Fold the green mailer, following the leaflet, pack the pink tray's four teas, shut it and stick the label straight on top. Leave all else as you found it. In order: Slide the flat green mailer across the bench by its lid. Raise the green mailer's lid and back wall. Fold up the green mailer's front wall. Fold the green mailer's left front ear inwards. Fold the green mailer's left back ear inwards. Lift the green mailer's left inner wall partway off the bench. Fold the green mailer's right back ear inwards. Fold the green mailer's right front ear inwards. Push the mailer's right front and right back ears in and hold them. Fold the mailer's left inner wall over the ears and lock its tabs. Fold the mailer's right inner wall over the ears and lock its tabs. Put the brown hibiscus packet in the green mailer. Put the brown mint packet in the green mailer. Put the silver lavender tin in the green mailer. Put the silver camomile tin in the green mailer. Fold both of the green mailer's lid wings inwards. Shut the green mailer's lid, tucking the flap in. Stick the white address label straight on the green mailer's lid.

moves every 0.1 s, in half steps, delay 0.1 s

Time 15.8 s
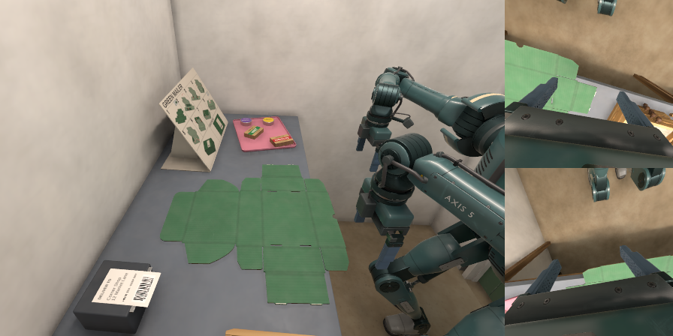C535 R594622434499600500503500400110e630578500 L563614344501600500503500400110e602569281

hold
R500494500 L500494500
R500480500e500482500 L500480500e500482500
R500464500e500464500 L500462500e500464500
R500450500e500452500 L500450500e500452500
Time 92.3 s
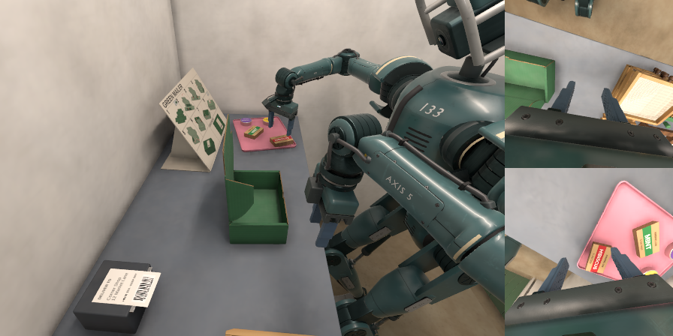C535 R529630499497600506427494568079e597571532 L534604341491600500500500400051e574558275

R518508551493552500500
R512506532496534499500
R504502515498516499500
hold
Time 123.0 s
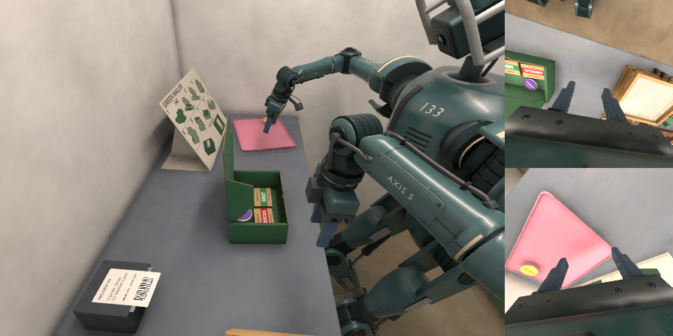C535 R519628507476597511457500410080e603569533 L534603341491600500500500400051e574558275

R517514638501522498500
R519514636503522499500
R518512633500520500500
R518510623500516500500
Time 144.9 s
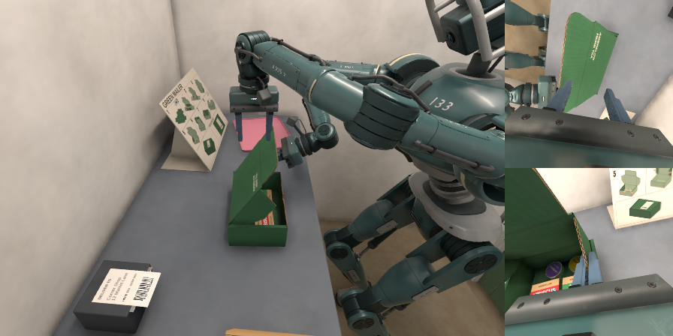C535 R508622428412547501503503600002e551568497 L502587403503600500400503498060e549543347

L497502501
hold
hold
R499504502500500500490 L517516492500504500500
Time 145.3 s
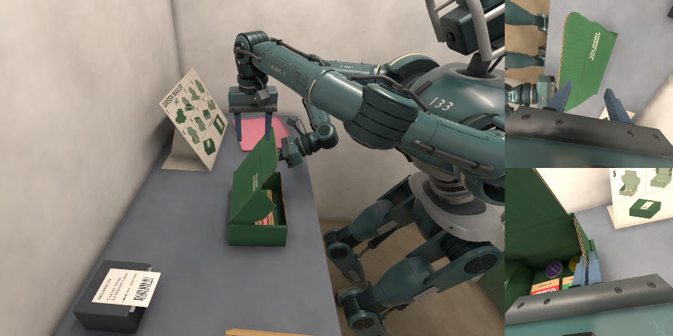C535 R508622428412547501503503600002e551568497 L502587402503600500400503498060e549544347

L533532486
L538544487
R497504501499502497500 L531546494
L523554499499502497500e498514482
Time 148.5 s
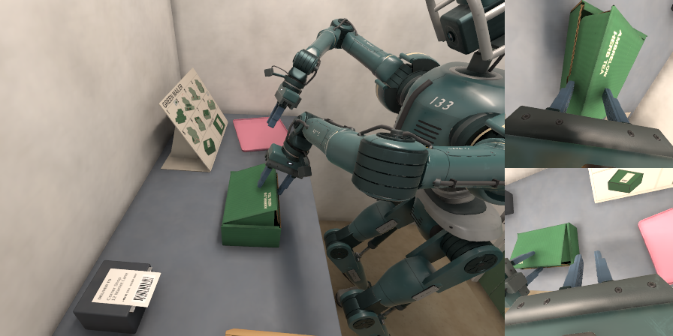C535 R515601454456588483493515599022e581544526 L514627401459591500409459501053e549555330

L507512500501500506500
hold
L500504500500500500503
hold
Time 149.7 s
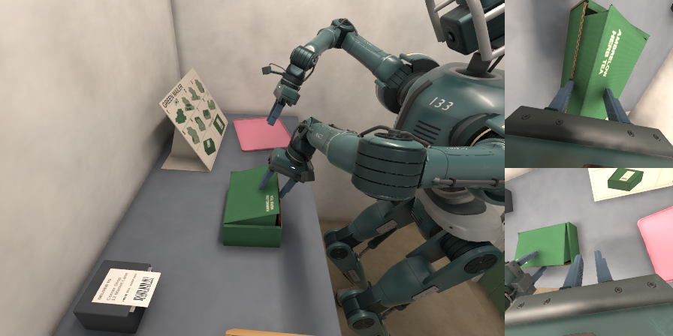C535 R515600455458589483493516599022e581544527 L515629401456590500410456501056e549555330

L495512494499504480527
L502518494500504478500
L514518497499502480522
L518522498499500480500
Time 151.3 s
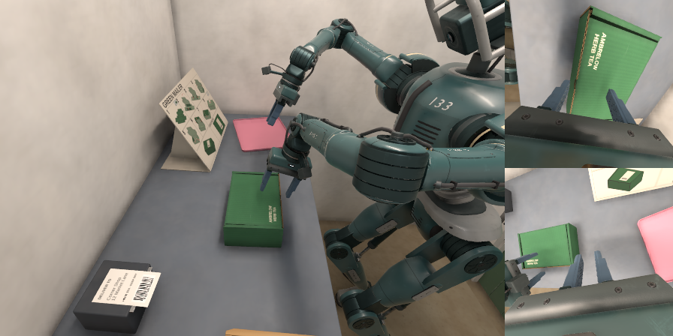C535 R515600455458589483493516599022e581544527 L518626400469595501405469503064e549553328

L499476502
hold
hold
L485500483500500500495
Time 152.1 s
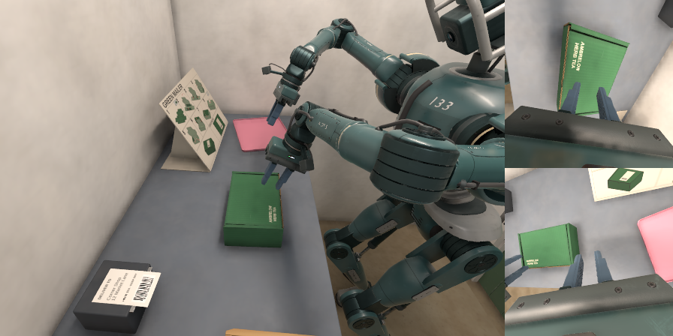C535 R515600455458589483493516598022e581544527 L510618389459591501409459503032e555551316

L399496375503502531500e546512418
L397496374502502533500
L397496374502502533500
L398496377502502533500
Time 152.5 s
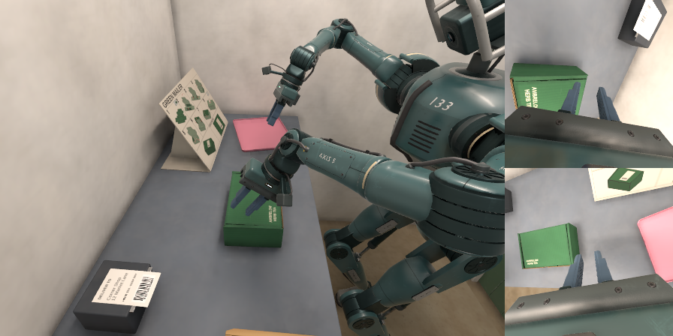C535 R515600455458589483493516598022e581544527 L489617364441580503420441504032e564555301

L398496377502502533500
L401496379502502533500e526524469
L407496388501502530500
L429496416501502523500
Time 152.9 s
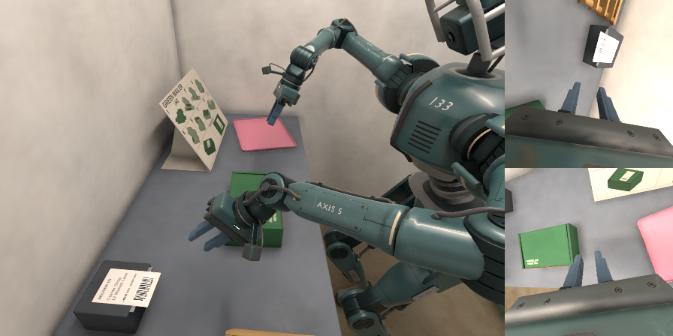C535 R515600455458589483493516599022e581544527 L468616338424565505435424504032e570560294

L454498447502502516500
L478496475
hold
hold
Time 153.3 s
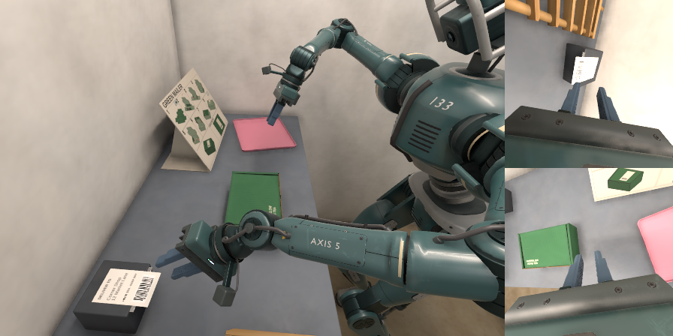C535 R515600455458589483493516599022e581544527 L460616328419558507443418505032e570562293

hold
L499502502
hold
L499508502499500502500
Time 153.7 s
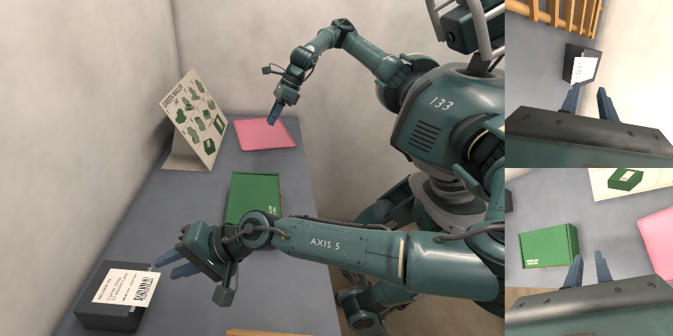C535 R515600455458589483493516599022e581544527 L460616328419558507443418504032e570563294

L497518501501500503500
L494542501501500506500
L488566499500500510500
L476576503500500510500
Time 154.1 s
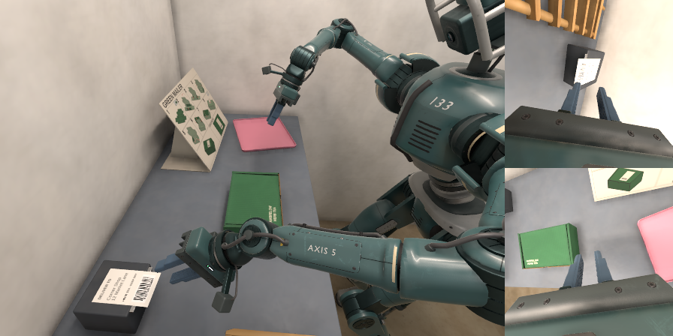C535 R515600455458589483493516599022e581544527 L459624328416554507446416504032e569569294

L454564503500500510500
L446540504
L454520503501500503500
L472504502
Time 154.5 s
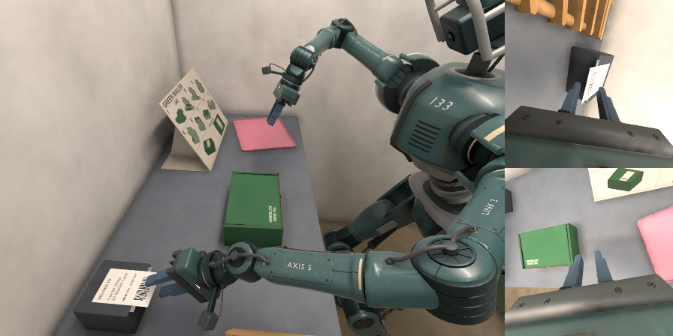C535 R515600455458589483493516599022e581544527 L450633328414550507450414504032e564577300

L487500501
hold
hold
L500500500500500500495
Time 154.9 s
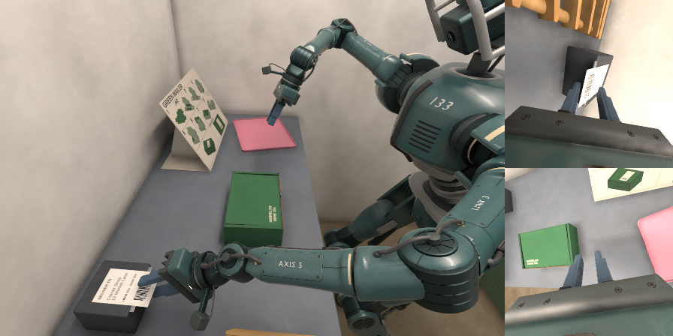C535 R515600455458589483493516599022e581544526 L448634329414550507450414504032e561577304

hold
L500500500500500500495
L500500500500500500495
L500500500500500500495
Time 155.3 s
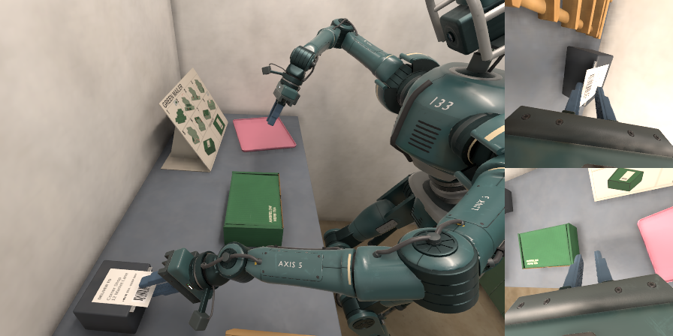C535 R515600455458589483493516599022e581544526 L448634329414550507450413504022e561577304

L500500500500500500495
L500500500500500500495
L500500500500500500495
L500500500500500500496
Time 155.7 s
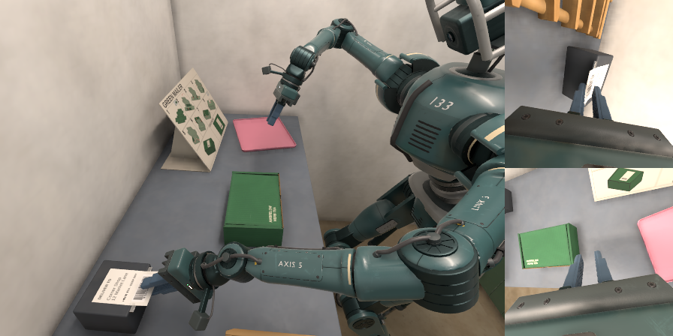C535 R515600455458589483493516599022e581544527 L448634329414550507450413504012e561577304

L500500500500500500497
L500500500500500500497
L500500500500500500497
hold
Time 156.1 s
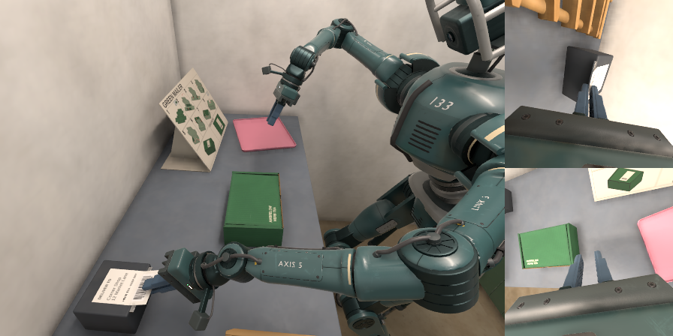C535 R515600455458589483493516599022e581544527 L447633329413550507451413504002e561577304

L503508499500500500497
hold
hold
hold
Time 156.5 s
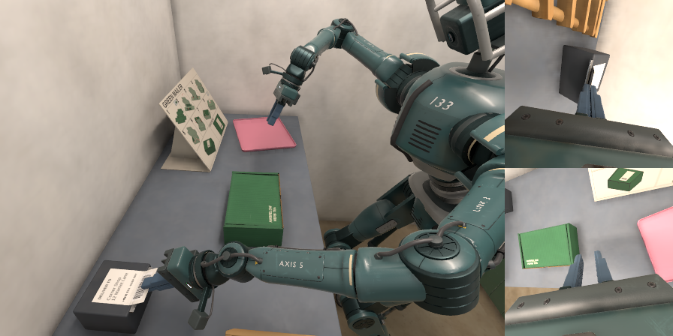C535 R515600455458589483493516599022e581544527 L447632329413548507452412504000e561578303

hold
L504508501
L503500499
L500486500499500494500
L497468501
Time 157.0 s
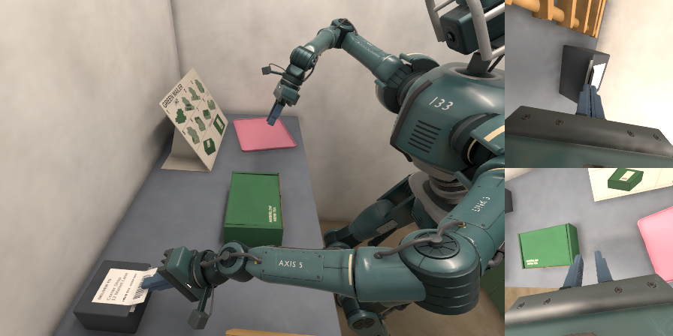C535 R515600455458589483493516599022e581544527 L447632329413549507451413504000e561578303

L494450501
L492442502
L495448507
L509468518e503476495
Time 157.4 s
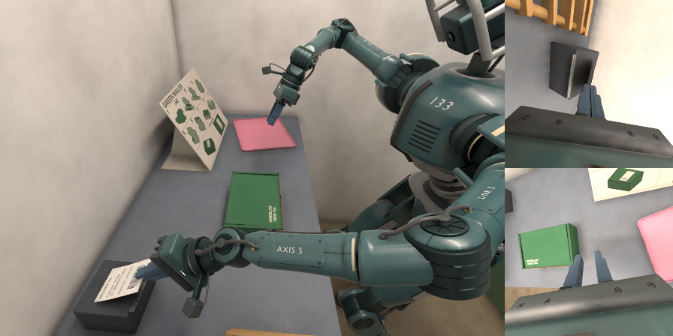C535 R515600455458589483493516599022e581544526 L446620329414550507450413504000e560568304

L528484536e513490485
L547482559e519502476
R498500496501500498506 L562478576501498503500e519508476
R494504491501500496500 L569482583501498506500e512510482
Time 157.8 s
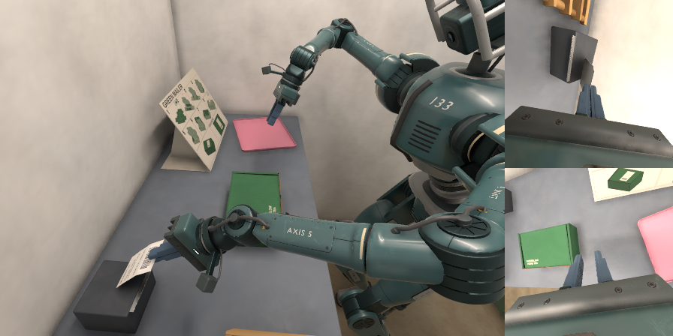C535 R515600455458589483493516599023e581543526 L455616340413550507450413504000e564567300

R485506483503500492500 L572490586502498508500e509514494
R476508471505502486500 L572496586502498508500e500514500
R469510460507502483500 L574500587502498508500
R467514456508502481500 L573502588500498507500
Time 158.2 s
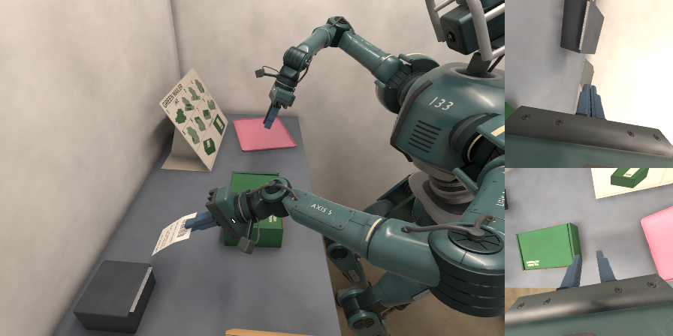C535 R511602449466593486496513599028e573541518 L470615358411544505456410503000e564570299

R467514456507502483500 L574502587500498507500
R467512456507504483500 L574502587501498506500
R467512456507504483500 L574502587501498506500
R466512455506502480500 L574502587500498507500e466518554
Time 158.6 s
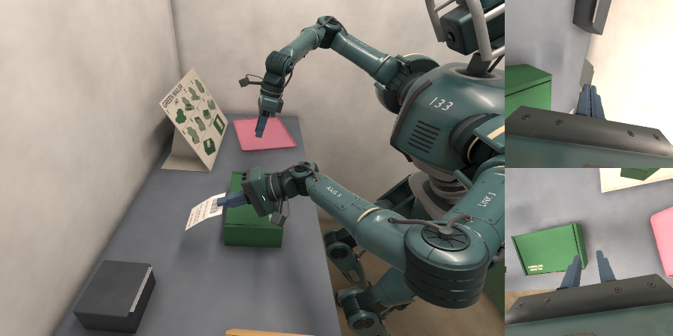C535 R504604439478597492499508600028e561540504 L485615376408540504460408502000e559575305

R467514456506502480500 L575502585500498507500e464520563
R467512456507502483500 L574502587500498507500e463520572
R466512457507502483500 L573502584501498506500e466524578
R465512459507502483500 L570502582499498504500e469524581
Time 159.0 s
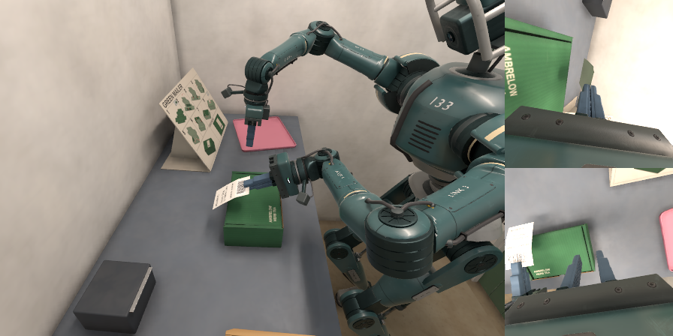C535 R497607430492600497501503600028e552543488 L500615394407535503465406501000e552579320

R472512464505502486500 L559500569e478524572
R481508475504502491500 L542500548e486514553
R489502488 L524500526
L509500511
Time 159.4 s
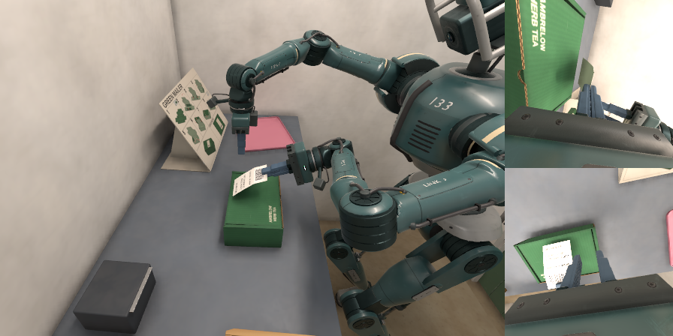C535 R493609424500600500503500600028e548547476 L510615405406534502466406501000e548582331

R498500499500500500500
hold
hold
R501504488 L498518499502502501500
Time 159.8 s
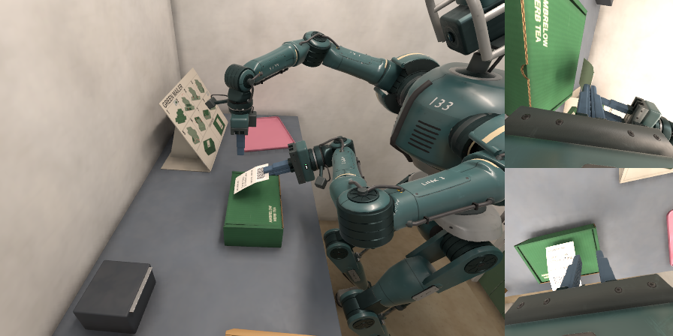C535 R493609424500600500503500600028e548547476 L510615406406535502465406501000e548582332

R501508474 L498534499
R499518448 L506546499
R498526431 L513546499
R501538423 L517544500
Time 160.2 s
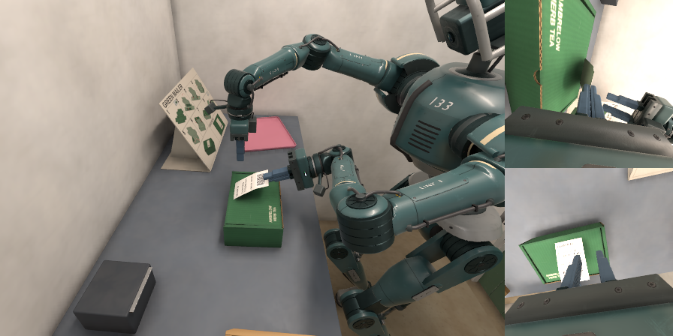C535 R493612415500600500503500600028e546549468 L511623406406534503466406501000e549587332

R501548428 L514540500
R501564452 L512532501e503514507
R501574477 L507524500e501506506
R501562496 L503512499
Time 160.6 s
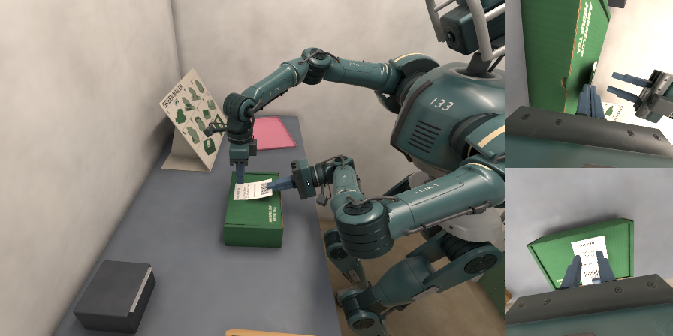C535 R494624404500600500503500600028e545557458 L514630405406534503466406501000e550591333

R501544498 L502506501
R502536501
R502536501 L500500500498500499514
R499524502 L500496500
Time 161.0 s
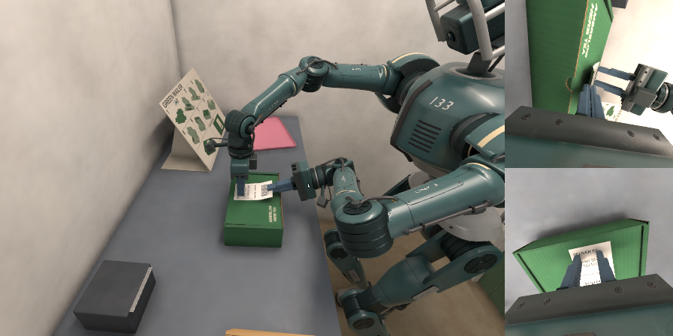C535 R494633404500600500503500600028e545562458 L514631405406534503466406501005e550591333

L504490501500500500500
L523486499
R500508500 L539484495500500500540
R510496500 L533486486500500500540
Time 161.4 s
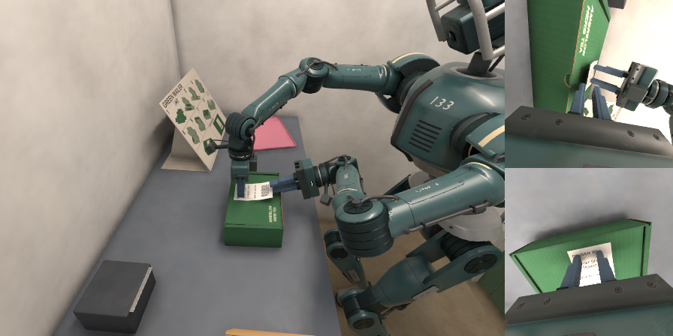C535 R494633404500600500503500600028e545562458 L518628405406534503466406501023e550591333

R523484499 L516488472500500500537
R543482498 L509484448
R553492497e504468529 L511478427499500497500e515470428
R539514500 L505474414501500488500e525454410
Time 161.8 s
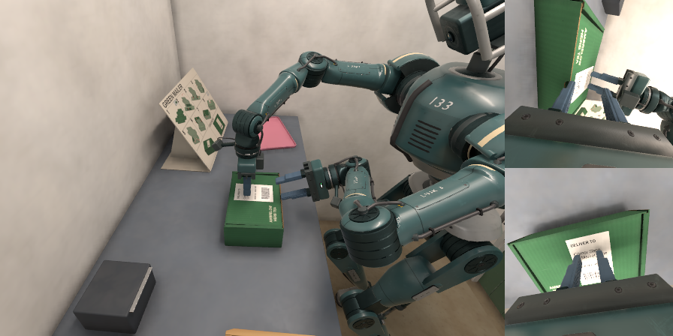C535 R501631404500600500503500600028e545557463 L522625396406535503465406501059e552588324

R514526500 L496468410499498477500
R502522501 L486464411498498467500
R503508499 L482464413498500460500
R510494500 L479464413499500456500
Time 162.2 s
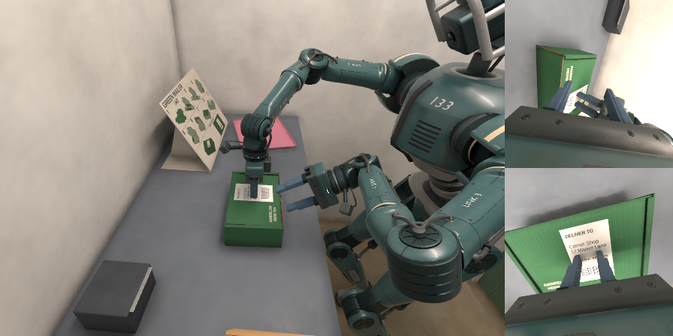C535 R503633404499600500503500600028e545557464 L520618377416554502446416502060e562575302

R523480499 L478462415497500454500
R543480498 L480460416497500454500
R553494497 L483460416499498456500e559452453
R537516499 L481464417499498456500e546458468
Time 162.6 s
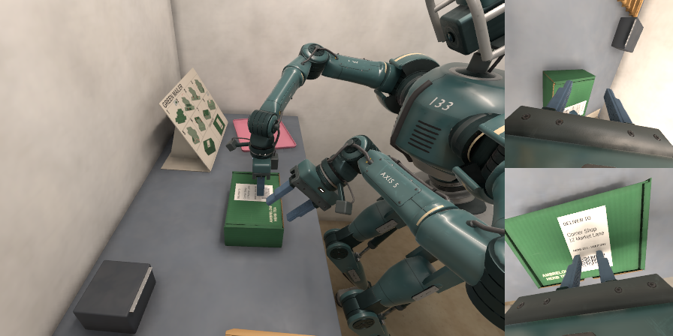C535 R511631404500600500503500600028e546553467 L516609359437578502422437502060e576564288

R514526500 L482466423499500458500
R502522501 L488476443500500468500
R500506500500500500532 L493484464499500480500
R500492500 L497494483498500489500
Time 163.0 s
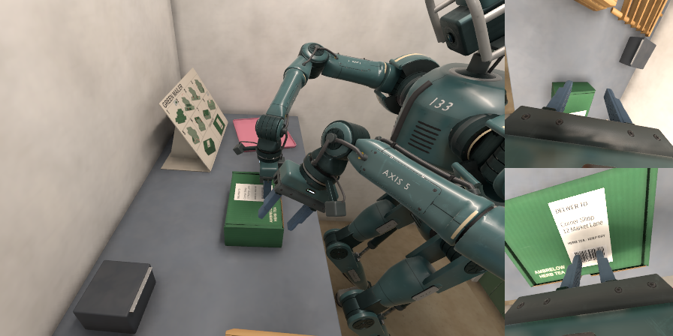C535 R513633404500600500503500600032e546554468 L513604347456590502410456502060e581559285

R500472500
R500438510
R504414527
R508420559
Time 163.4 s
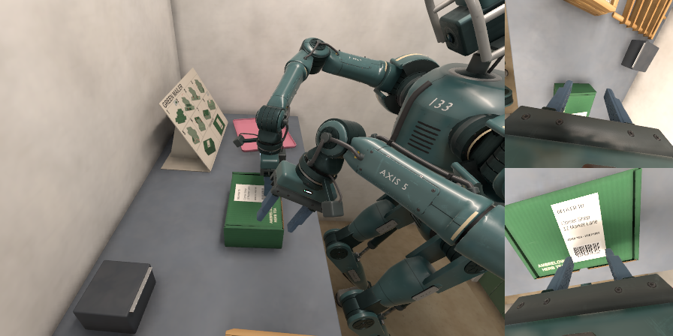C535 R513623406500600500503500600060e547548471 L513603346458591501409458502060e580559286

R514438587
R516452605
R516456608e540470595
R517458606e546474592
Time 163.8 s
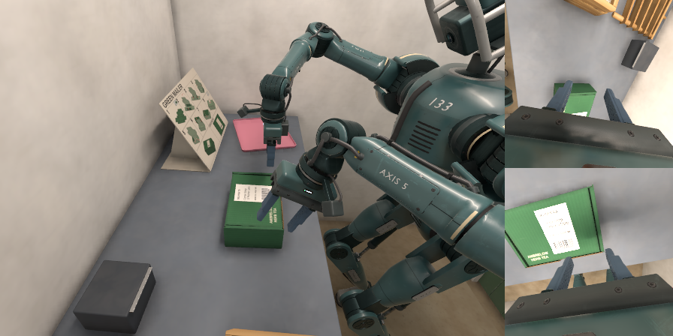C535 R515612423499600500503500600060e552542485 L513603346458591501409458502060e580559286

R517458606e551480588
R517458603
R514460597
R511470573
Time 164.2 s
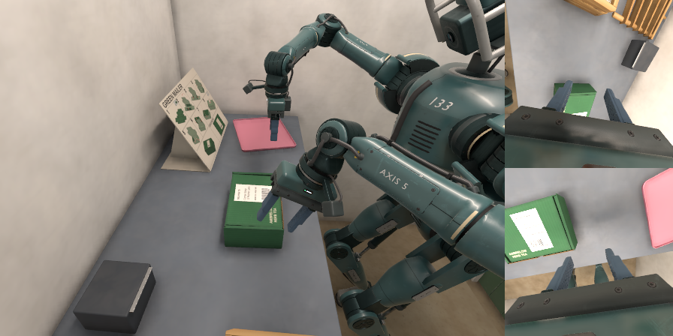C535 R519602448499600500503500600060e565538508 L513603346458591501409458502060e580559286

R506482548
R504492522
R502498508
hold
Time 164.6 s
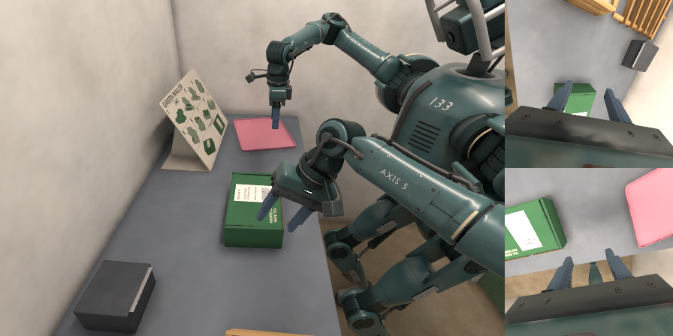C535 R520600454500600500503500600060e568538512 L513603346458591501409458502060e580559286

hold
hold
hold
hold
